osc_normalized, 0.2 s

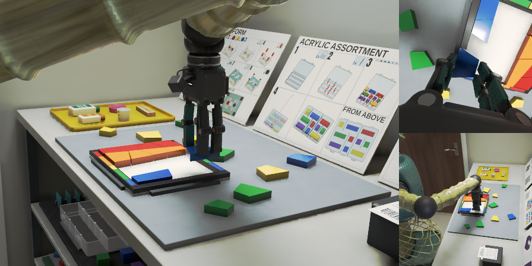R 653 -202 945, 1 -1 -100, 23 97 0, 45. Base. Camera -28 -915 1236, 66 70 -27, 73 -68 3

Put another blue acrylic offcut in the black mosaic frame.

[-0.092, 0.103, -0.056, -0.001, 0.006, 0.013, 0.38, 0.000, 0.000, 0.000]
